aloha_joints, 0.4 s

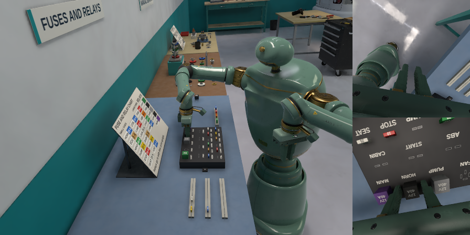R joints 115 42 -102 107 -114 101 68, 508 -185 59, 0 0 -100, 58 82 0, 42. L joints 108 73 -69 133 159 -135 9, 374 300 152, 1 0 -100, 96 -26 1, 15. Torso joints 213. Base. Camera 1060 777 765, -40 -78 -48, -87 49 -8
[1.880, 1.270, -1.205, 2.324, 2.767, -2.365, 0.151, 0.14, 2.015, 0.731, -1.774, 1.861, -1.988, 1.761, 1.179, 0.38, 0.213, 0.000, 0.000, 0.000]

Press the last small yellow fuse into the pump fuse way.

[1.878, 1.271, -1.204, 2.325, 2.766, -2.364, 0.150, 0.14, 2.035, 0.731, -1.769, 1.860, -1.976, 1.782, 1.167, 0.34, 0.213, 0.000, 0.000, 0.000]
